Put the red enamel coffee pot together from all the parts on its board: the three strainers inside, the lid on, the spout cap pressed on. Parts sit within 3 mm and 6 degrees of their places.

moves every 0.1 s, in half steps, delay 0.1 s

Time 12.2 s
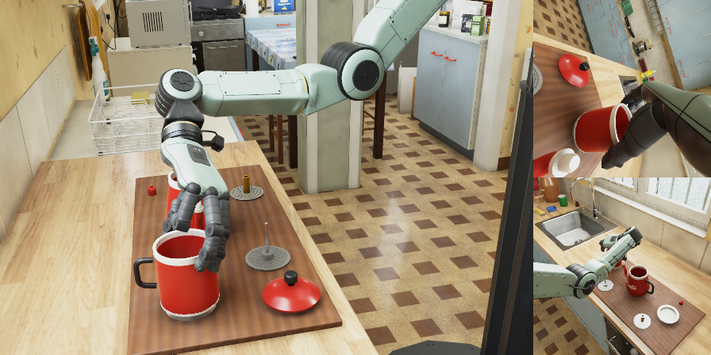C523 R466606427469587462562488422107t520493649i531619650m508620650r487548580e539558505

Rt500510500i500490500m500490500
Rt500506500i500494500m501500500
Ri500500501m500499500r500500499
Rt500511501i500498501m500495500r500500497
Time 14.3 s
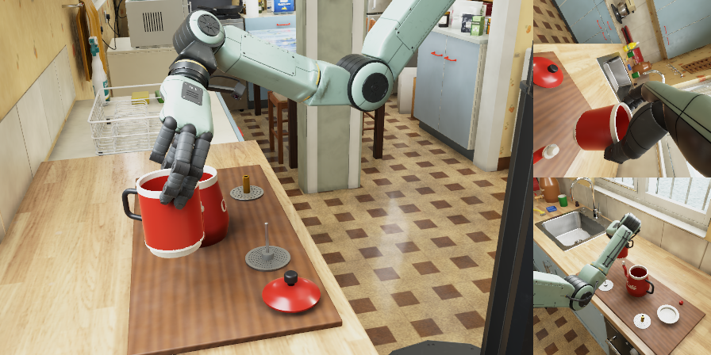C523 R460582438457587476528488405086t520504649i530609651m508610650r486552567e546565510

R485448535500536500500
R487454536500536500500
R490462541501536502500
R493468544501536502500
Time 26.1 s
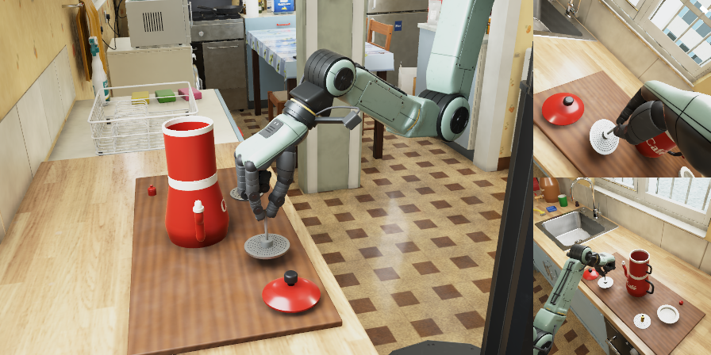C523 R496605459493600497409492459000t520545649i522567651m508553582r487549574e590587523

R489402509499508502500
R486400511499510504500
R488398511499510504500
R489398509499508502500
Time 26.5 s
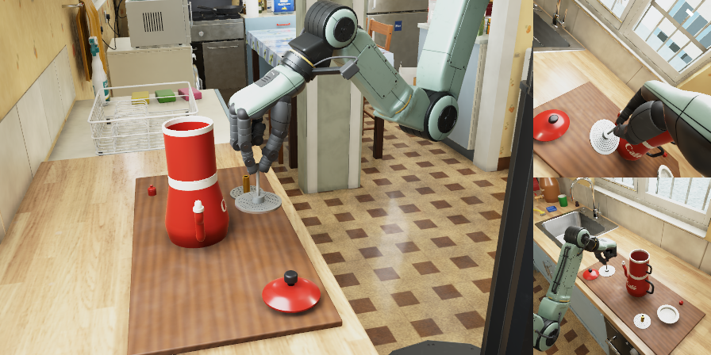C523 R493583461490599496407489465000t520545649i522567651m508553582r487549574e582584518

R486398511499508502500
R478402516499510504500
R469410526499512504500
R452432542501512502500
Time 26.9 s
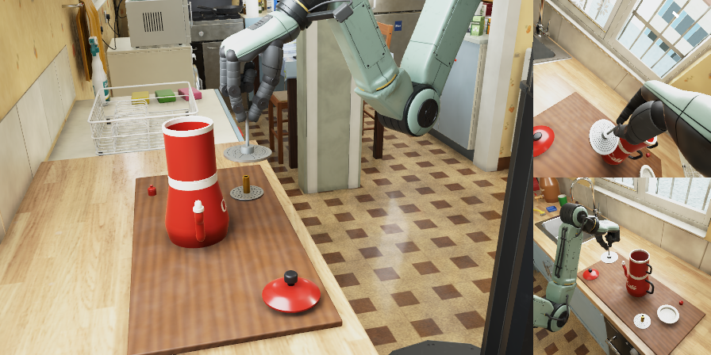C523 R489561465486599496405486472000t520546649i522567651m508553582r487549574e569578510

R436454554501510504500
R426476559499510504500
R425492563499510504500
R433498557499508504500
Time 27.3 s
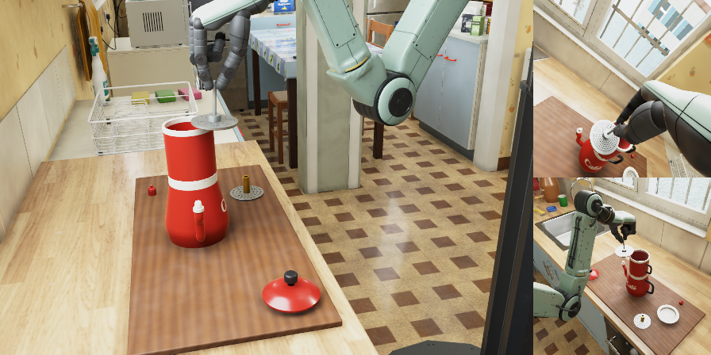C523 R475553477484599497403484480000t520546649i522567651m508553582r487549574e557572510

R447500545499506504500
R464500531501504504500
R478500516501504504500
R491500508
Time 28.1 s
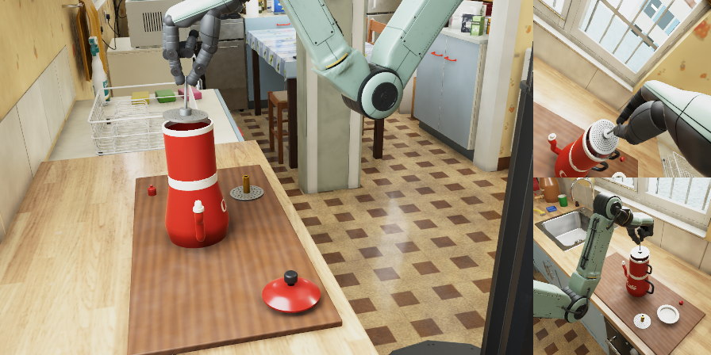C523 R463553486481598497403481485000t520546649i522567651m508553582r487549574e551570515

R499508502
R501516504
R503518503
R504516501
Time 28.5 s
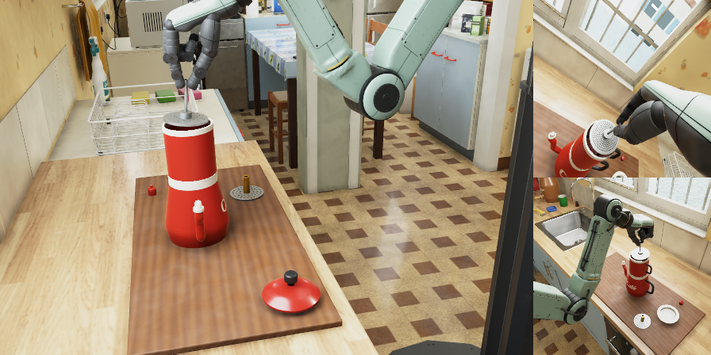C523 R463555487481598497403481485000t520546649i522567651m508553582r487549574e552571516

R504516501t502505499r500500499
R502516501
R498524499501500496500
R494536498501500490500
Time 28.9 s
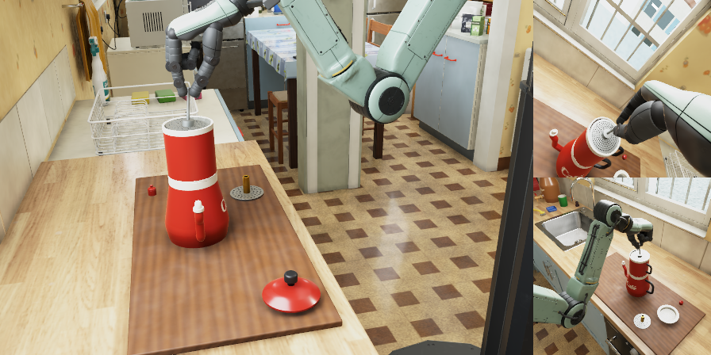C523 R464559487481598497403481485000t520546649i522567651m508553582r487549573e555573517

R492544498502500488500
R492546498502500486500
R492548498502500486500
R492548498502500486500
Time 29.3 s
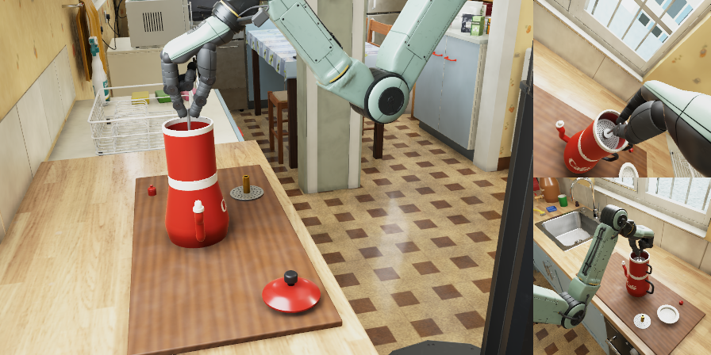C523 R462569486491600499402491484000t520546649i522567651m508553582r487549573e555573517

R494546498
R498538499
R500528500500500500500
R502516501
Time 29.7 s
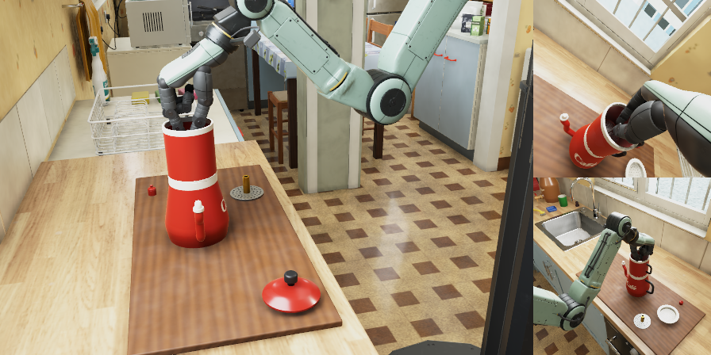C523 R462579486497600500401497484000t520546649i522567651m508553582r487549573e557574518

R500508500
R500502500
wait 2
Rt501504499i501496499
Rt500501500i500499500
Rt500499500i500501500
hold
Rt500499500i500501500
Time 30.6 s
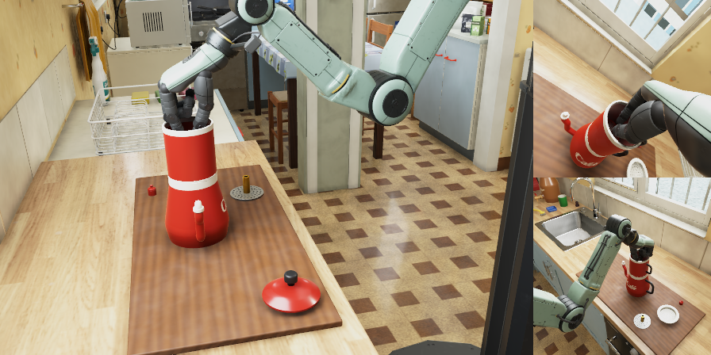C523 R462580486497600500401497484000t520545649i522567651m508553582r487549573e558575518

Rt500499500i500501500
Rt500497500i499503500
Rt500495500i499505500m500500502r500500502
Rt499496500i499504500m500500503r500499504
Rr500499505
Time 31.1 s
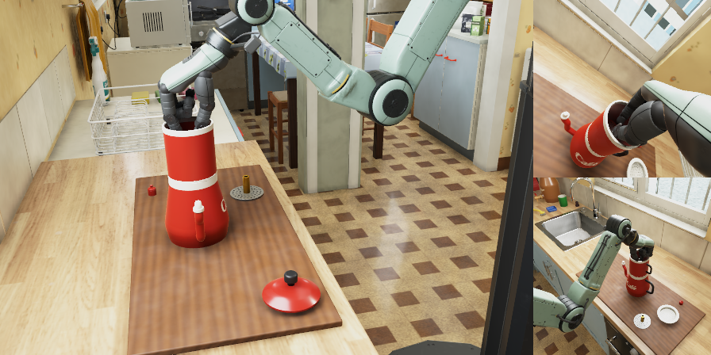C523 R462580486497600500401497484001t520542649i521570651m508553583r487549573e558575518

Rt500500499m500500503r500499504
Ri500500499m500500503r500500503
hold
Rm500500502
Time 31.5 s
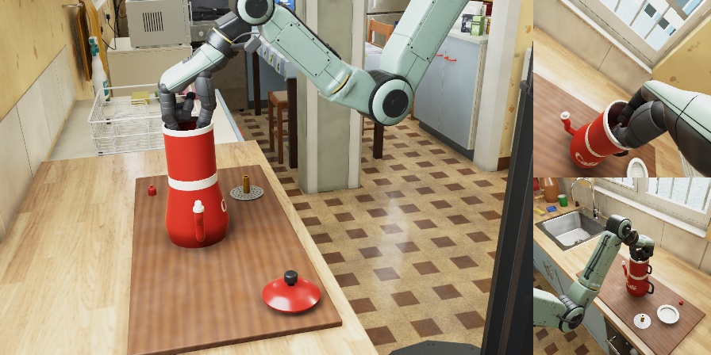C523 R462580486497600500401497484003t520540648i521572650m508553587r487548579e558575518

Rm500500502
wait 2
R500486500
R500470500
R499446502
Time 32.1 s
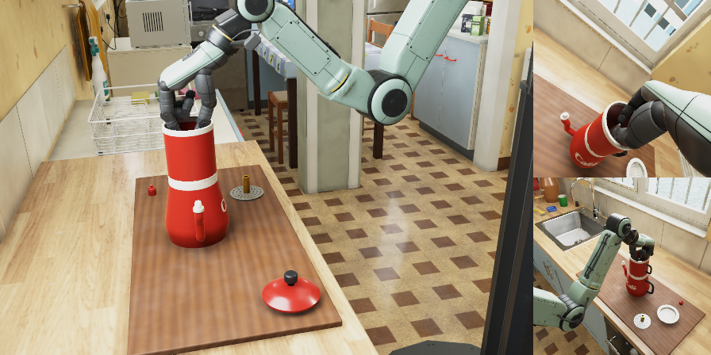C523 R462578486497600500401497484003t520540648i521572650m508553590r487548579e557575518

R503426505t500497500i500503500
R512432522500502500500t500493500i499507500
R522452544500506500500t500492500i499508500
R534486567500510500500
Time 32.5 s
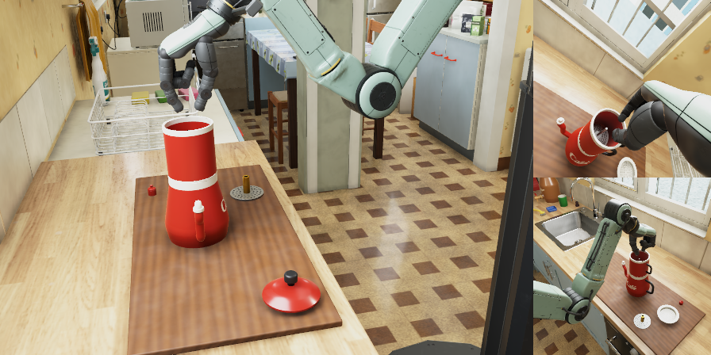C523 R463564489496600500401496486010t520536648i521577650m508553590r487548579e551571517

R543518580501512498500
R545546580501512498500
R540562575500512500500
R536572567500512500500
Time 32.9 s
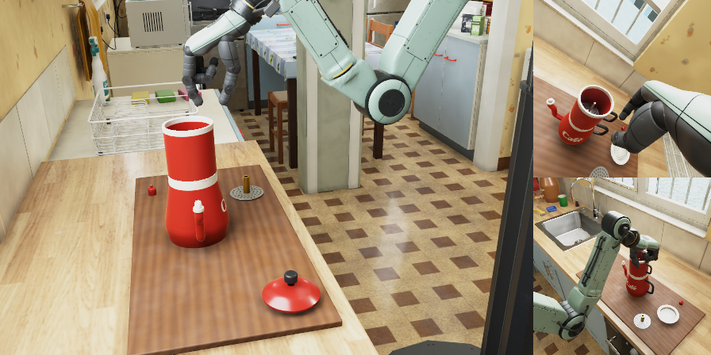C523 R472570506496600499400496494016t520532648i520581650m508553590r487548579e558576524

R534578562501512498500
R532580560502512499500
R531582557502512501500
R530584555500512500500
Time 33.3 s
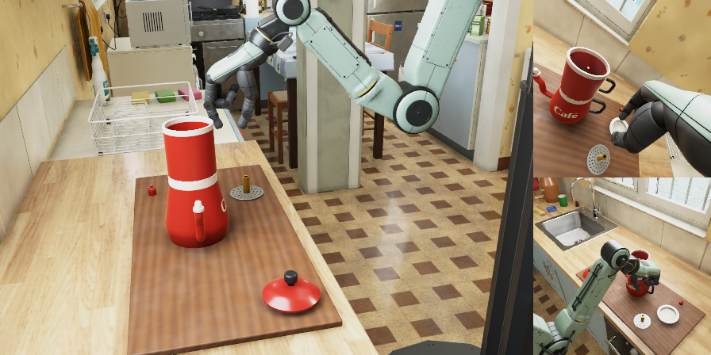C523 R480587520496600500400496503016t520532648i520581650m508553590r487548579e576584531

R529584550500512500500
R522576540501510502500
R516568530501508502500
R509550517
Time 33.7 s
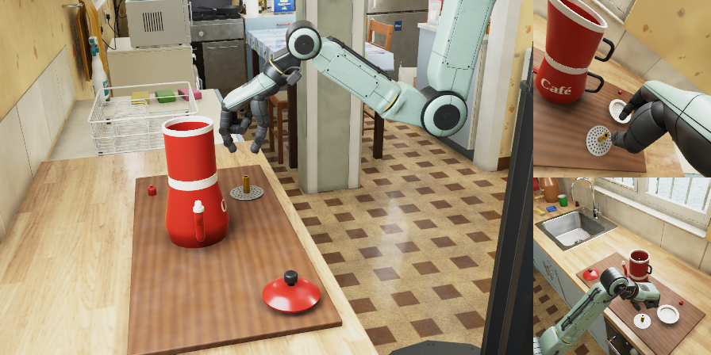C523 R485604530496600500401496512016t520532648i520581650m508553590r487548579e593588535

R502530507
R500514500
R500504500
hold
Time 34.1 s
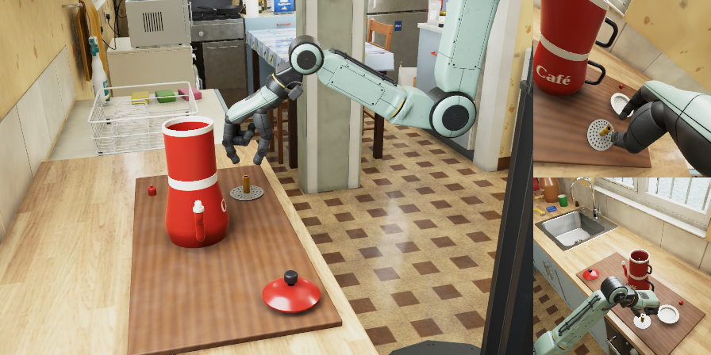C523 R486610532495600500401495513016t520532648i520581650m508553590r487548579e598589535

hold
R499510496t500501500i500499500
R497522491
R497536491t500505499i500496499m500500498r500500499
R496542493t500502500i500498500m499500500r500500501
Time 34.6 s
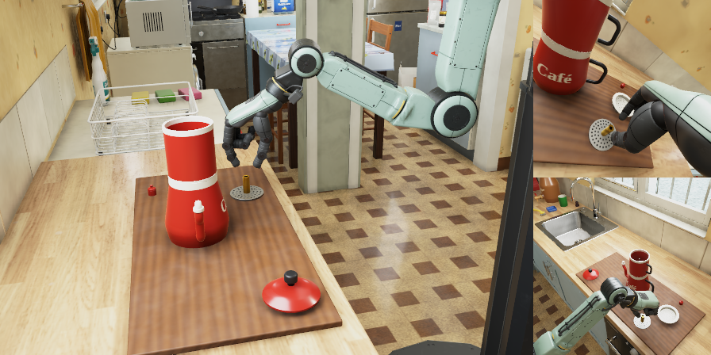C523 R485613531495600500401495513015t520532648i520580650m508553590r487548579e598589535

R497536495500500500500m499500500r499500500
R498524499t500503499i500496499m500500498r500500498
Rt500498500i500501500m500500501r499500500
R502502501t500502500i500498500m501500500r501500500
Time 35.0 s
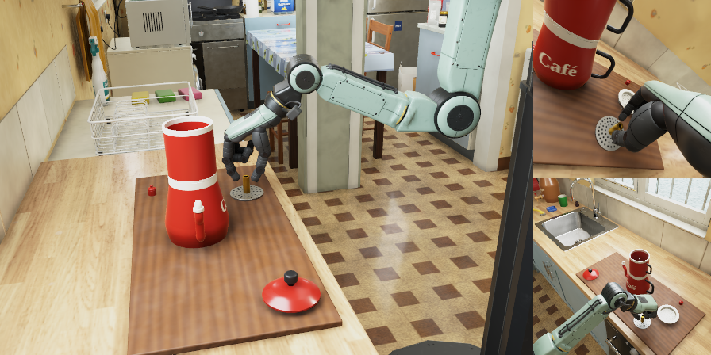C523 R485620530496600500401496513011t520535648i521578650m507553589r486548579e600589535

Rt500497501i500502501m500500502r500500502
R500500500t500502501i500498501
Rt500503501i500497501
Ri500495500
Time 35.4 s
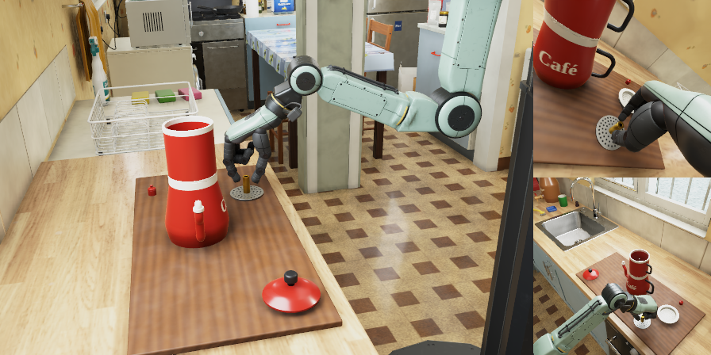C523 R485621530495600500401495513011t520535648i521578650m508552589r487548580e600589535

Rt500505500i501493500
Rt500505500i501493500
Rt500505500i501494500
Rt500502499i500496499
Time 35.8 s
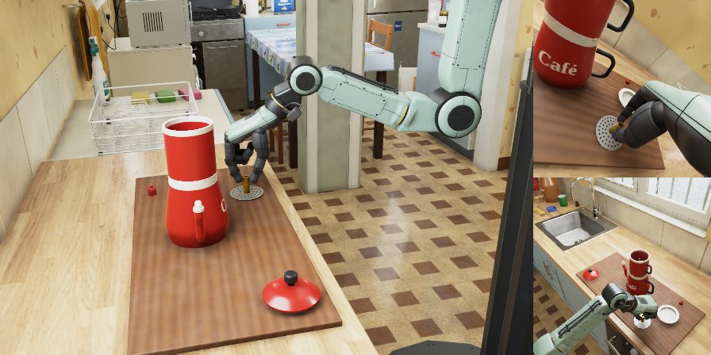C523 R485621530495600500401495513004t520539649i521571651m508553590r487548580e600589535

Rt500506498i501493497m500500497r500500497
Rt500508497i501492496m500499496r500500496
Ri501493497
Rt501510498i501492498m500500496r500500496
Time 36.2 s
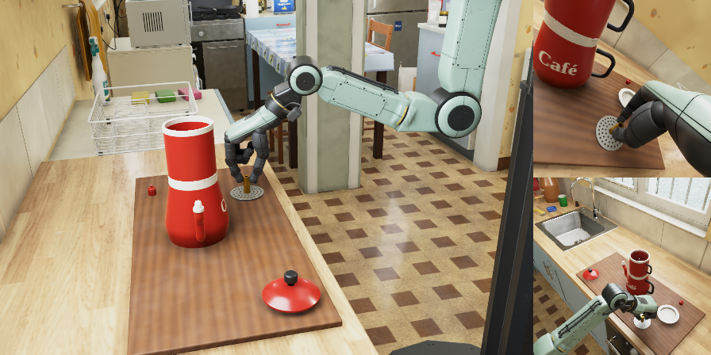C523 R485621530495600500401495513003t520539649i521570650m508552587r487549578e600589535

Rt501509498m500500496
Rm500500496r500500497
Rm500500496r500501497
hold
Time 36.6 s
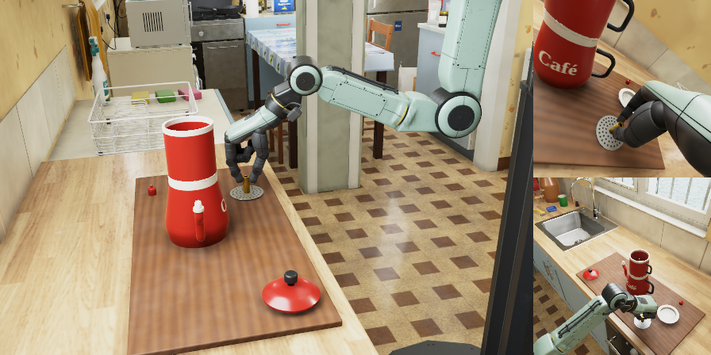C523 R485621530495600500401495513002t520541649i521570651m508552583r487549574e600589535

R500492500i502491497m500500496r500501497
R501480498
R497456495500498500500m500501497r500501497
R493430489500496500500
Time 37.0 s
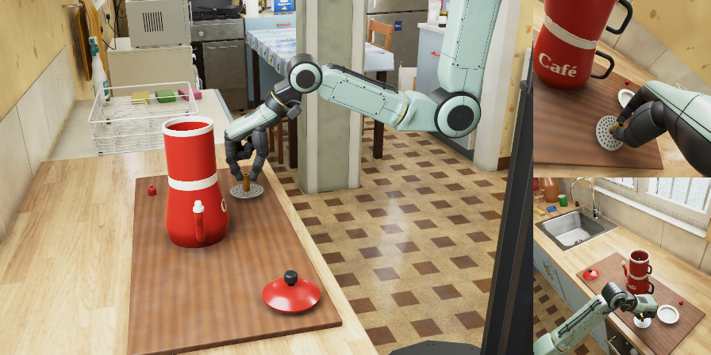C523 R485619530495600500401495513002t520540649i522570650m508552578r486550570e600589535

R489410482501494498500
R487402475501492498500m500501499r500501499
R484398470500492500500
R484398470500490500500
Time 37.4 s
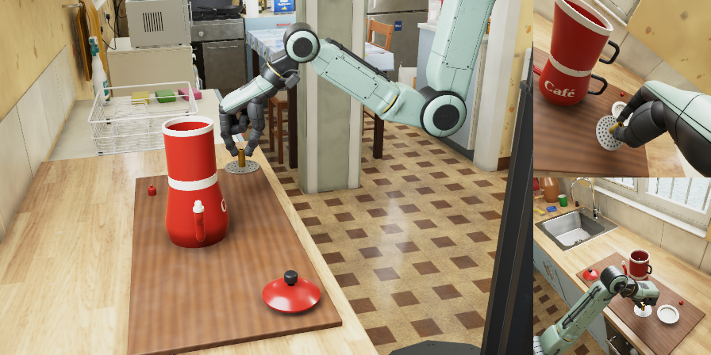C523 R483601526495600500400495508002t520540649i522570650m508554577r486551568e590588534

R484398470501490498500
R484398470499490498500
R483398468499490498500
R481400465501490498500
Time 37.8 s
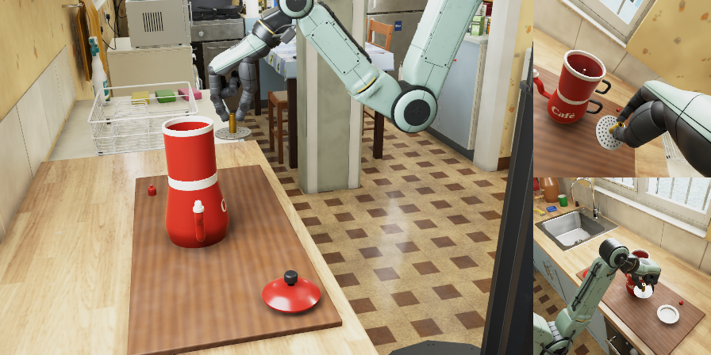C523 R479578520495600500400495501003t520540649i522570650m508554576r486551568e572583531

R476410455500490500500
R466428438500488500500
R458454423501488498500
R455486413498490499500
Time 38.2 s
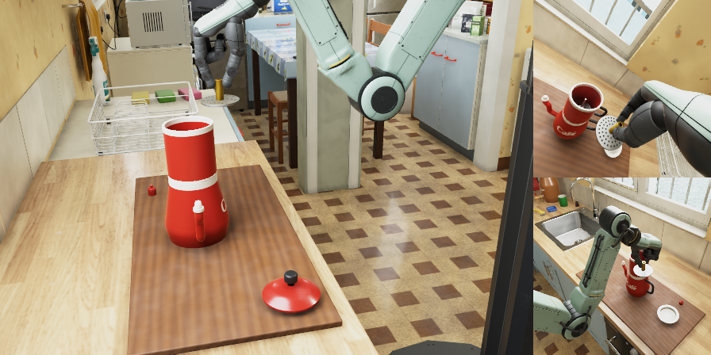C523 R474559509495600500400495493003t520540649i522570650m508554576r486551568e554574525

R455508413498490501500
R462514426499492502500
R471512443499494502500
R481508465
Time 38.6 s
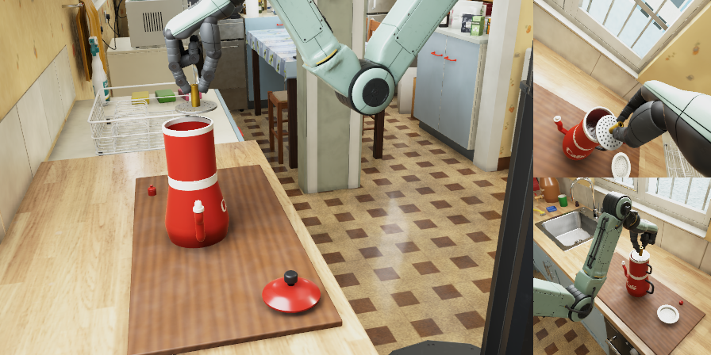C523 R464558491496600500401496486003t520540649i522570650m508554576r486551568e548568517

R491506483
R495504494
hold
R502500501
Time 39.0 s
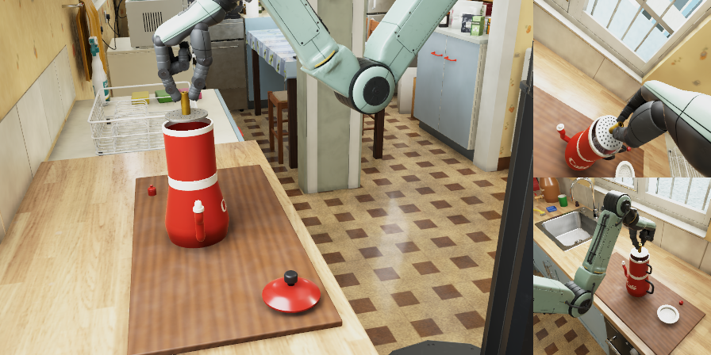C523 R461560485496600500401496485003t520540649i522570650m508554576r486551568e547567514

Rt502509498
hold
R500502500
R499510502
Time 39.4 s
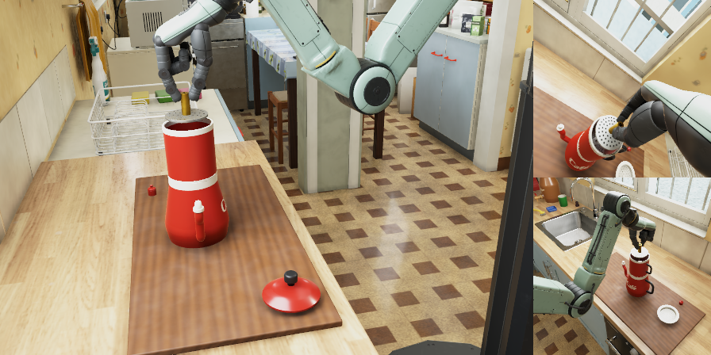C523 R462560485495600499401495485003t521540649i522570650m508554576r486551568e547568514

R499520502502500499500
R500524500
R500526500
R500528500
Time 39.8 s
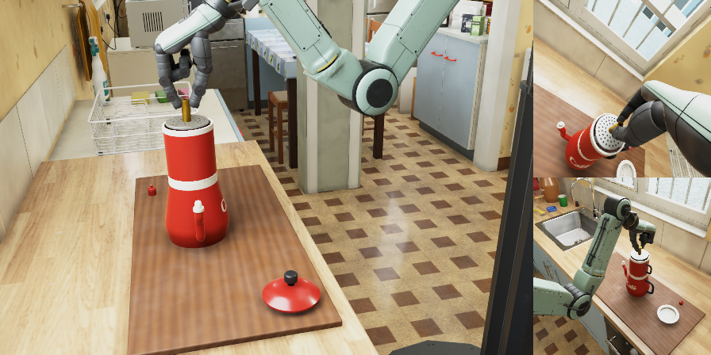C523 R462564485496600500401496485003t521540649i522570650m508554576r486551568e549569515

R500528500
R500530500501500498500
R500536500
R500540500
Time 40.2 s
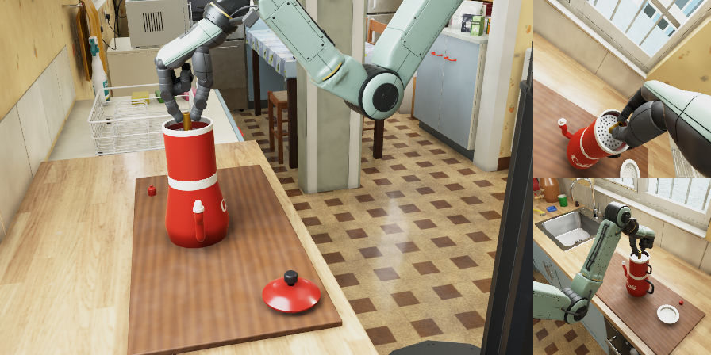C523 R461570485497600501401497484003t521540649i522570650m508554576r486551568e552571516

R500540500501500498500
R500530500
R502520501
R502510501
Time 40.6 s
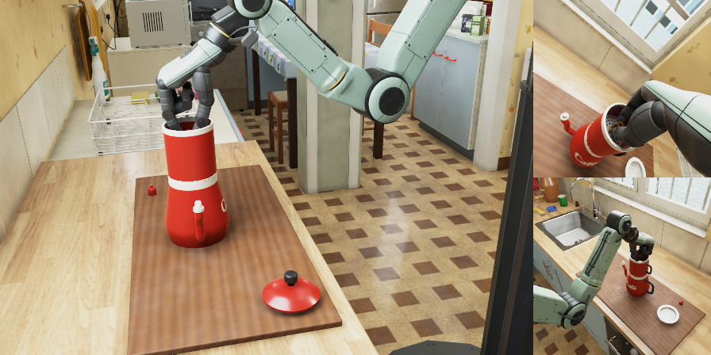C523 R461578485498600501401498485003t521540649i522570650m508554576r486551568e556574517

hold
hold
Rt500507498i500494498
Rt500502499i500498499
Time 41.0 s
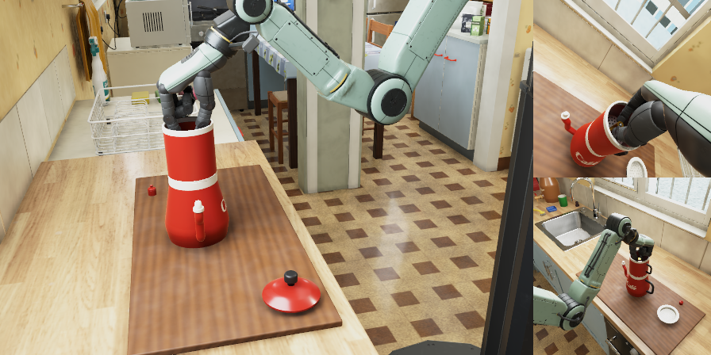C523 R462580485498600501401498485003t521540649i522570650m508554576r486551568e557574518

Rt500499500i500501500
hold
Rt500499500
Rt500499500i500501500
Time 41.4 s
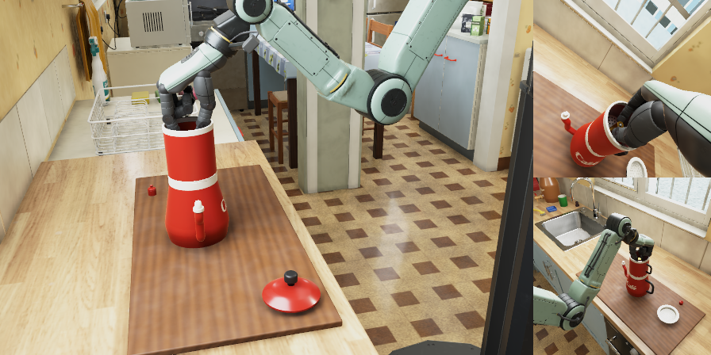C523 R462580485498600501401498485005t521539649i522571650m508554576r486551568e557574518

Rt500497500i500503500m500500502r500499502
Rt499498500i499503500m500498505r500499506
Rt499499500m500498509r500497508
Rt499501500m500500506r500498508
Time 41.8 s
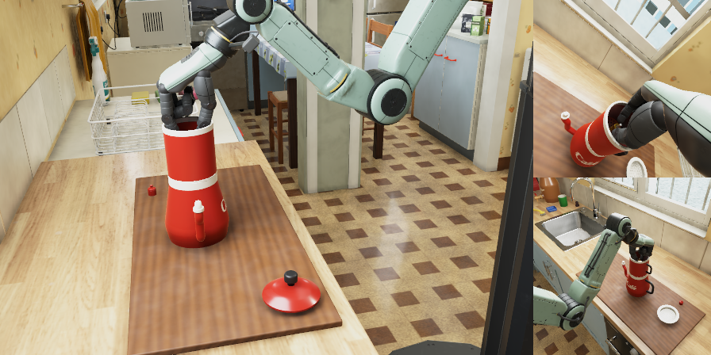C523 R462580485498600501401498485008t521537649i522574650m508554578r487550570e557574518

Rm500501505
Rm500500503r500500503
Rm500499504r500500502
Rm500500503
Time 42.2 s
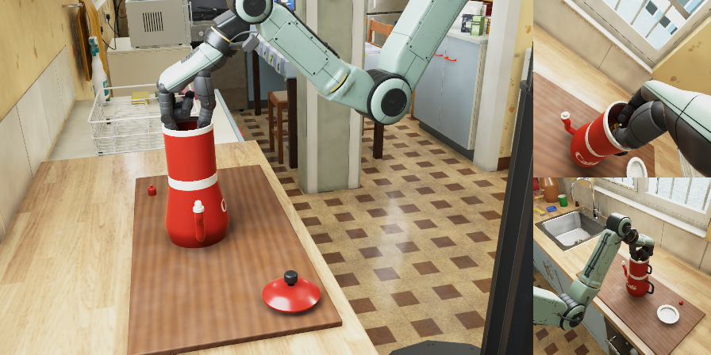C523 R462580485498600501401498484007t520538649i521574650m508553586r487548578e557574518

Rr500500501
R500498500m500500501
R500488500m500500501
R500472500
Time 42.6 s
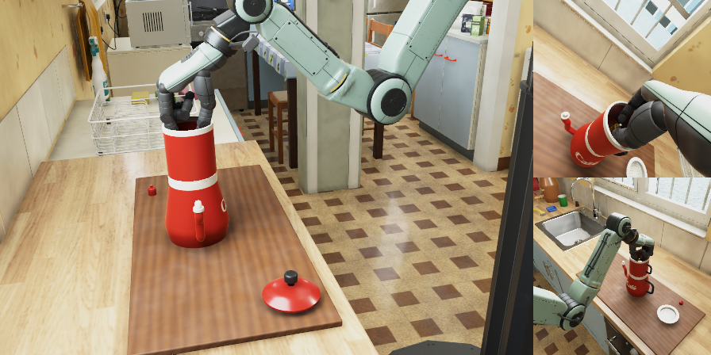C523 R462579485498600501401498485007t520538649i521574650m508553589r487548579e557574518

R499446502
R500426506498502499500
R501420523494510498500t499496500i499504500
R501430544492518500500t499493500i499507500
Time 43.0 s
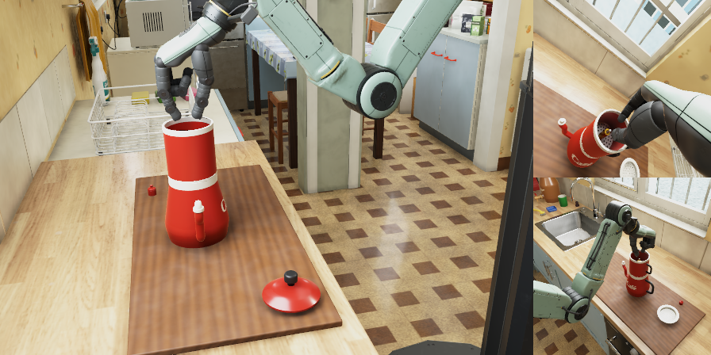C523 R462566487498600500401498486007t520538649i521574650m508553589r487548579e551571516

R501462559489524501500t500490500i499510500
R503496566487528500500t500489500i499511500
R503526566487532502500t500488499i499512499
R502546563486532504500t500488499i499512499
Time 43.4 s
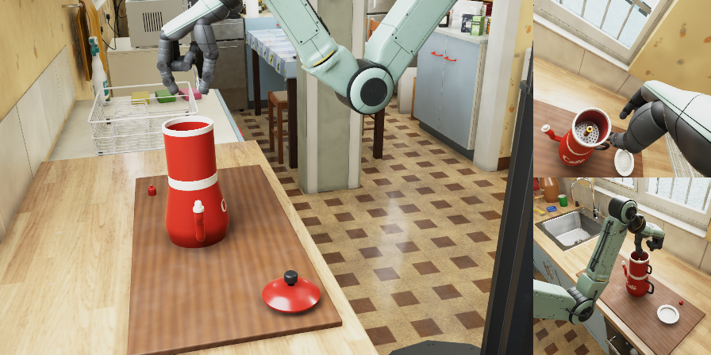C523 R462560499496600491400497506024t519526649i520586650m508553589r487548579e548569520

R504560557488532505500t500488500i500511500
R504564556488532507500t500489500i500511500
R504566556487530509500t500489500i500511500
R505566554487530509500t500489500i500511500
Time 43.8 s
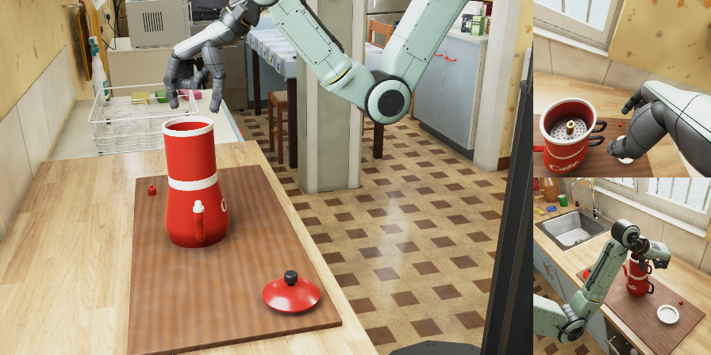C523 R462573512489598482405495531045t519512649i519600650m508553589r487548579e559577527

R505566554488532507500t500488500i500511500
R505566554488532507500t500488500i500511500
R505566552488532507500t500489500i500510500
R505566554488532507500t500490499i500509499
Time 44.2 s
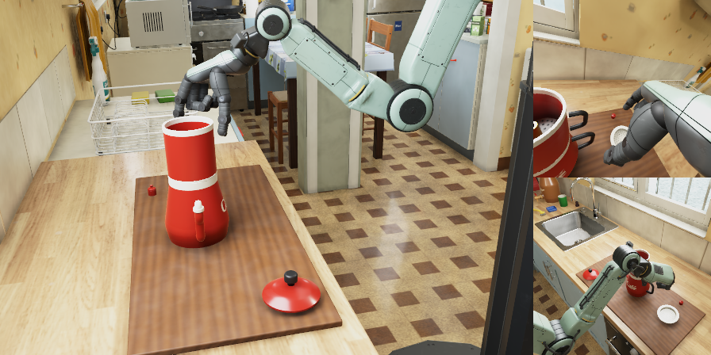C523 R463588524479595476415494553068t519497649i519615650m508553589r487548579e573583532

R505568554489532509500i500506499
R505568554489532509500
R505568552488530507500
R502568551488530507500
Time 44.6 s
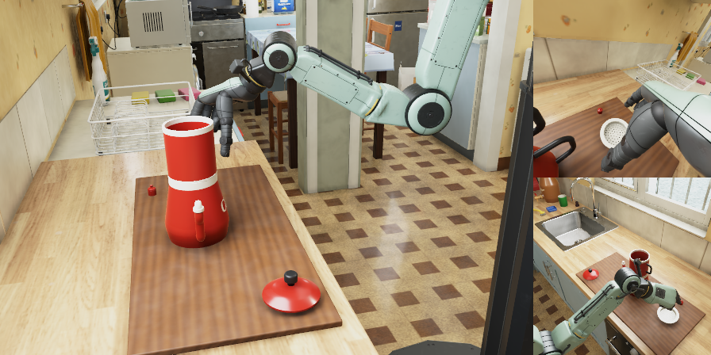C523 R463603536467591473431497572079t519490648i519623649m508553589r487548579e584587535

R499568539489526507500
R494562527494520507500
R492544512497512503500
R493526502
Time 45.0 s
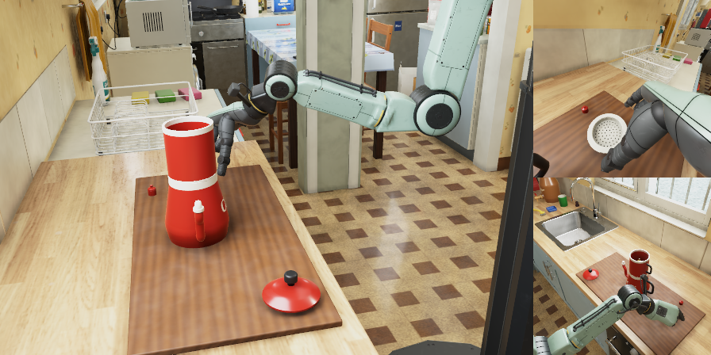C523 R462617544459587473445500583080t519489648i519623649m508553589r487548579e590588536

R496512499500502500500
hold
hold
hold
hold
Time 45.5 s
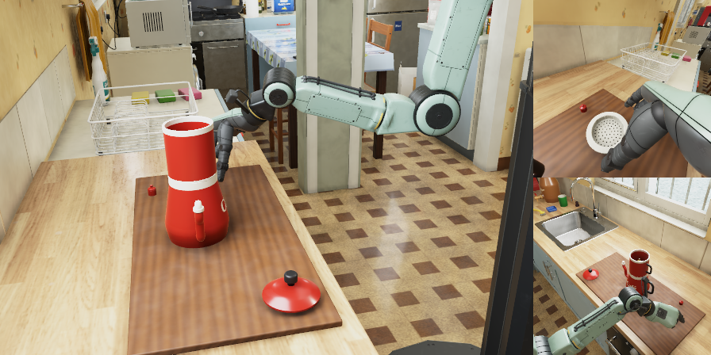C523 R461620543458587473446500584080t519489648i519623649m508553589r487548579e589588536

R491506495
R484514489
R477526485
R475534484
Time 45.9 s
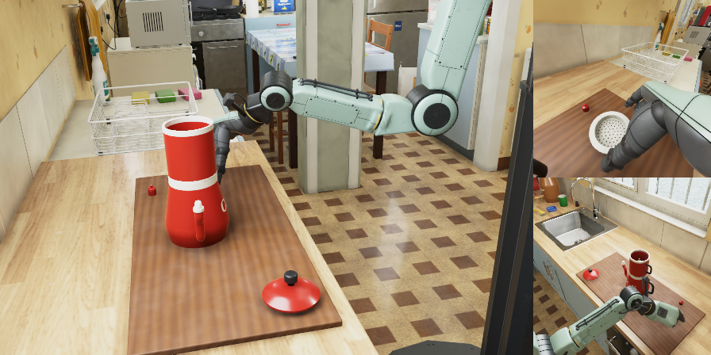C523 R459622542458587473446500584080t519489648i519623649m508553589r487548579e588587535

R481530488
R489520495
R497508497
hold
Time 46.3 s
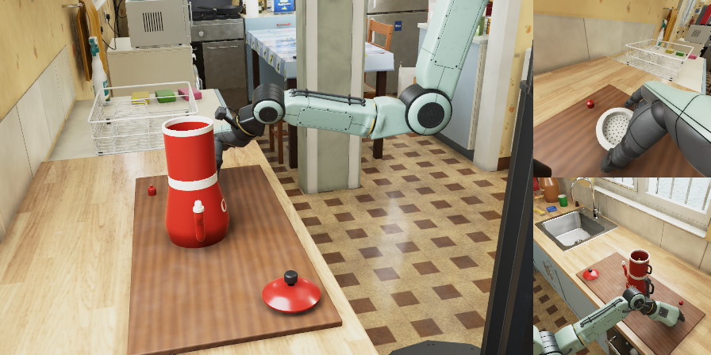C523 R455628540459587473446500584080t519489648i519623649m508553589r487548579e584587535

hold
Rt500505501i500499500
Rt500508501i500496501
Rt500511501i500493501
Rt500505500i500493501
